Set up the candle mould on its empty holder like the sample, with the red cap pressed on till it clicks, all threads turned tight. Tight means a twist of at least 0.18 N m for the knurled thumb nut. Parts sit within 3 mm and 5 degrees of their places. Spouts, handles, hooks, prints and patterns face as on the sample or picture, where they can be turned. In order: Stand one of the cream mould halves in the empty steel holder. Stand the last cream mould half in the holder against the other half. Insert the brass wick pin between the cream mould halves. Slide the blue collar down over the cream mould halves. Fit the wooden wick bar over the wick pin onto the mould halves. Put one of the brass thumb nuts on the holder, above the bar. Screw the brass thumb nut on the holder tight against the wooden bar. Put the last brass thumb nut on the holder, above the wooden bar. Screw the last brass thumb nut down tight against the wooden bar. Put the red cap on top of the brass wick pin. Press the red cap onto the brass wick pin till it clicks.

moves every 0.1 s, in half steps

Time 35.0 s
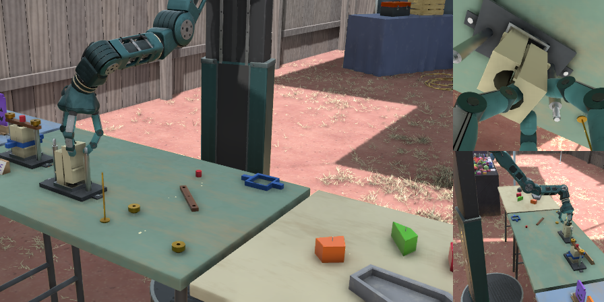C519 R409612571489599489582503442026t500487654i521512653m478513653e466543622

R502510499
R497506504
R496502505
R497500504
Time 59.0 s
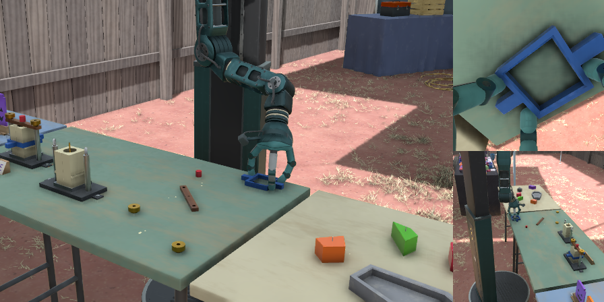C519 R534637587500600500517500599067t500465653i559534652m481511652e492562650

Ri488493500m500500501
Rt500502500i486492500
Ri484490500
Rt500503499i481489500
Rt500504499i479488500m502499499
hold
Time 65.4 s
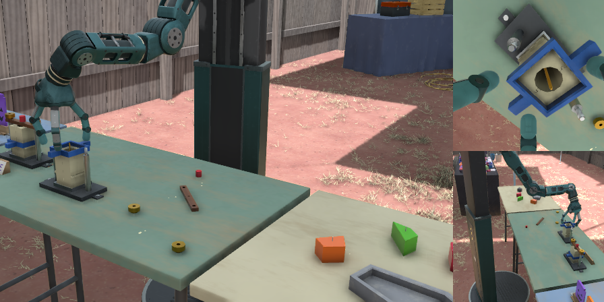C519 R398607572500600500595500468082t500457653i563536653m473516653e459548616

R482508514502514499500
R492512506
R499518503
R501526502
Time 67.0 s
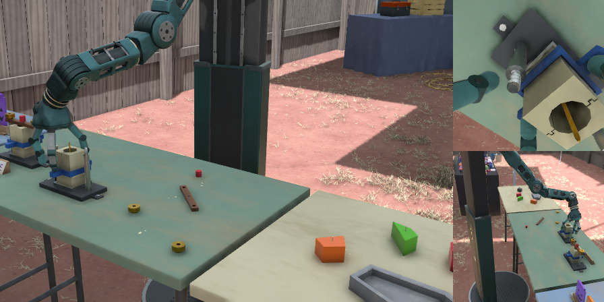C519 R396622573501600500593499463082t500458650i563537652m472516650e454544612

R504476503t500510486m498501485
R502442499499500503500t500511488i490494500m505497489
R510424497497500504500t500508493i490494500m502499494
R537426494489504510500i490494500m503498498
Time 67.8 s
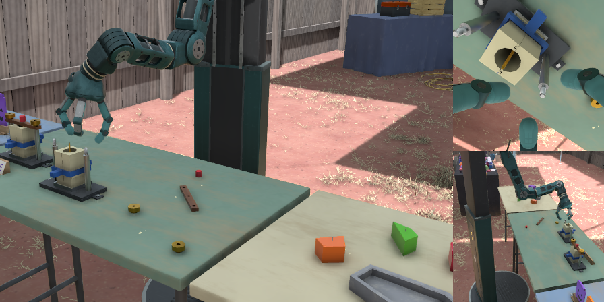C519 R415604570484597481589506454052t500468642i541524652m480512634e473556626

R612518485473514509500t500497496i495497496
R610528486479514502500i490494489
R607534485486514494500t500502498i490494487
R605538486494514489500t500502499i490494488
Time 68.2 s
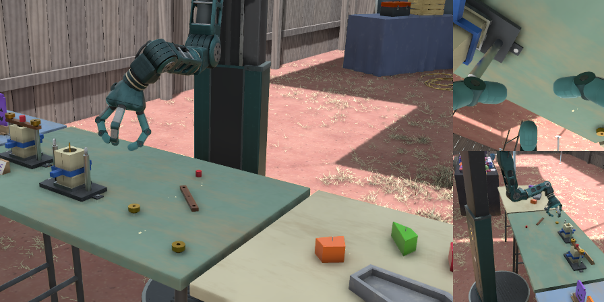C519 R438609567480593470584500445046t500469637i530517641m476514636e485560636

R605542486502514486500i497498493
R602544483509512482500i497498497
R601546481516512478500t500501500i498499500
R599550482523512479500t500502500i498499500
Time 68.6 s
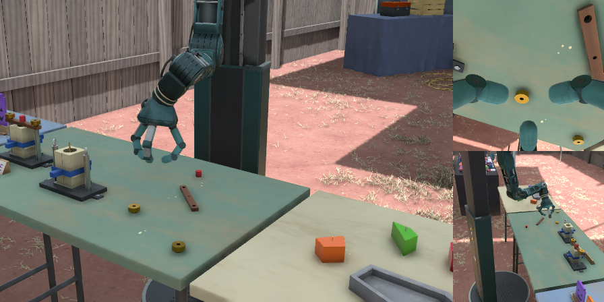C519 R460619564489597479577495437042t500470637i526515637m476514636e487559631

R595554484527512482500t500505497i491495495m509495495
R583556486527510483500t500501500i499499500m500500501
R566554488524508485500m498501501
R544548493517506489500
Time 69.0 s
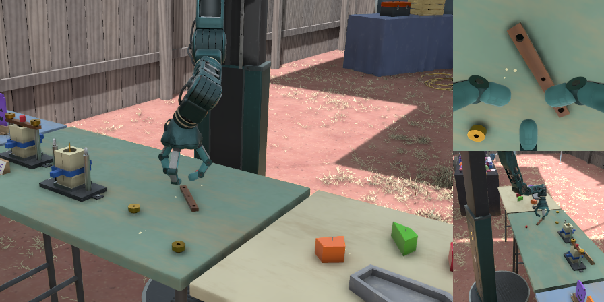C519 R476630561498600497573499431038t500472636i523514636m477513636e490554616

R523542497511504494500
R509526500
R503510501
hold
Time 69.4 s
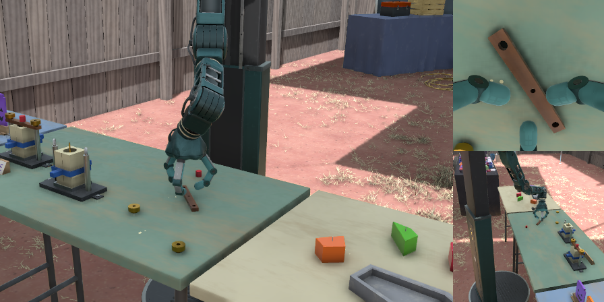C519 R478635561500600500572500430040t500472637i524514637m476514636e490551609

hold
hold
hold
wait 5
R500508500
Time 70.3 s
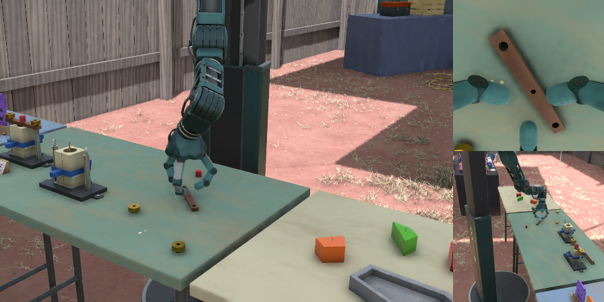C519 R478635561500600500572500430040t500472637i524514637m476514636e490551610

R501516502
R500522500
R500526500
R499524498
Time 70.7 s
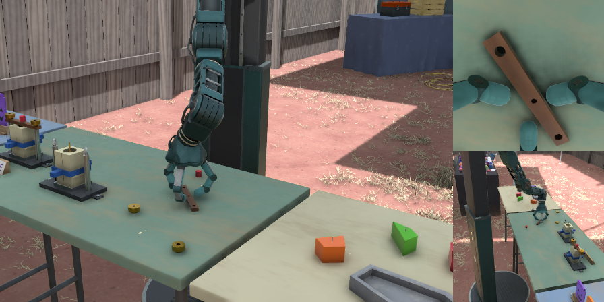C519 R478640562500600500572500430040t500472637i524514637m476514636e490549607

R500520500
R500512500
hold
hold
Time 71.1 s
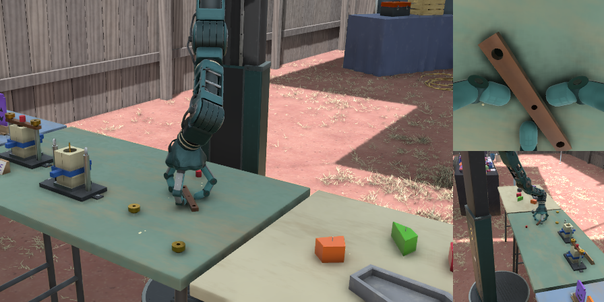C519 R478641561500600500572500430040t500472636i524514636m476514636e490548604

Rt500503500i498499500m502499500
Rt500505500i496498500m504498500
Rt500505500
Rt500504500i496498500m504498500
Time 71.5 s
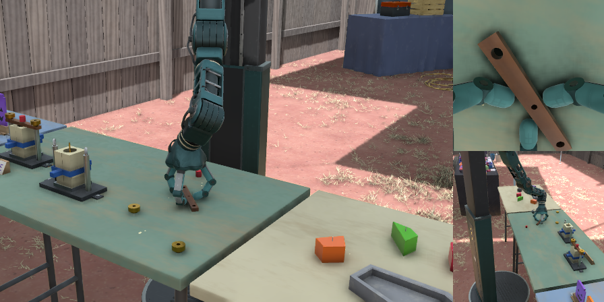C519 R478641561500600500572500430032t500476636i521512636m479512636e490548604

Ri496498500m504498500
Rt500502500i496498500
Rt500503501i496498501m504498501
Ri501500501m504498501
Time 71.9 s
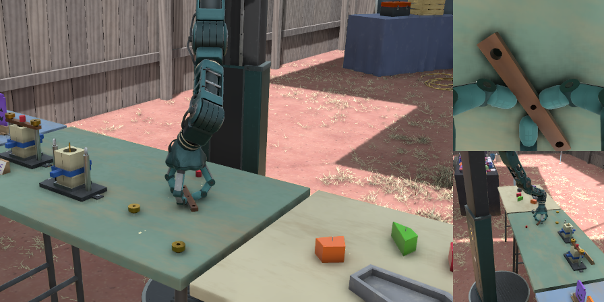C519 R478641561500600500572500430025t500479637i518510637m482510637e490548604

Rt500504500m499500500
Rt500504500
Rt500504500
Rt500500499i498499499m502499499
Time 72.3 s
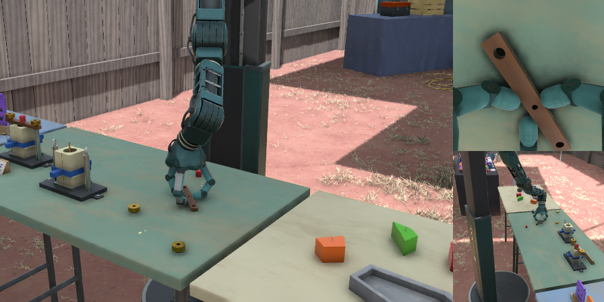C519 R478641561500600500572500430024t500482637i519511637m481511636e490548604

Rt500501498i495497497m505497498
Rt500502498i494496497m507496497
hold
Rm504498499
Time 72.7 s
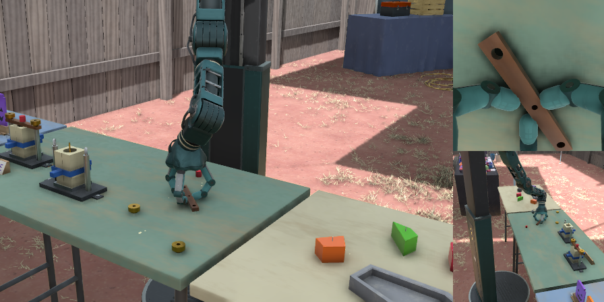C519 R478642561500600500572500430021t500482636i518511636m485509635e490548604

R500500500m503498498
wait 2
R498482501500498500500
R494464501
R473446505500492500500
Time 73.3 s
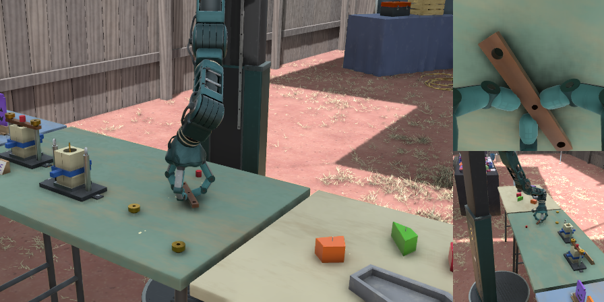C519 R477638562500600500572500431021t500482636i518511636m485509635e490550608

R449436511500488500500
R429436515500482500500
R416442517500480500500
R410448518500478500500
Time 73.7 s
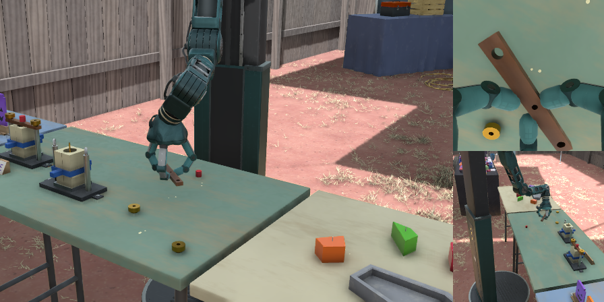C519 R464625564500600500580500440021t500482636i518511636m485509635e486555617

R407452517500476500500
R407454517500476500500
R407456517499476503500
R405458518499474503500
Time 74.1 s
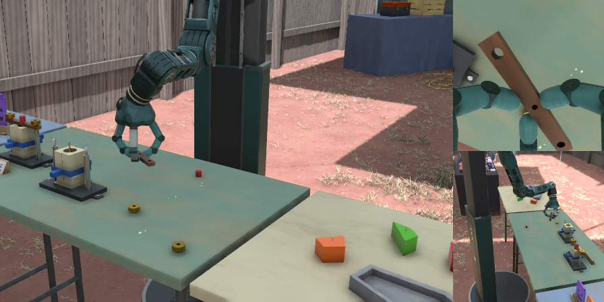C519 R445615568501600500589499454021t500482636i518511636m485509635e481556622

R405460518501474502500
R405462516501474502500
R405466516501474502500
R404470514500474500500
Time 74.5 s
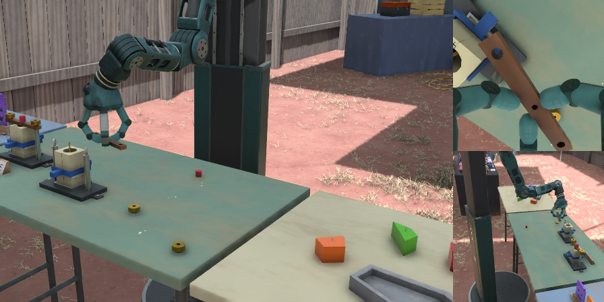C519 R425608571500600500596500471021t500482636i518511636m485509635e474555623

R406476515500474500500
R414486513499476503500
R427498511499480503500
R449514506501486502500
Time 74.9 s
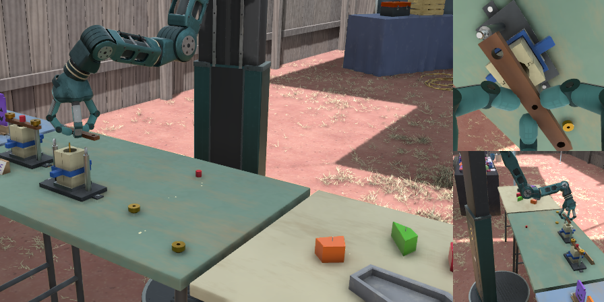C519 R407605574500600500599500488021t500482636i518511636m485509635e467553622

R471526504500492500500
R489522501
hold
hold
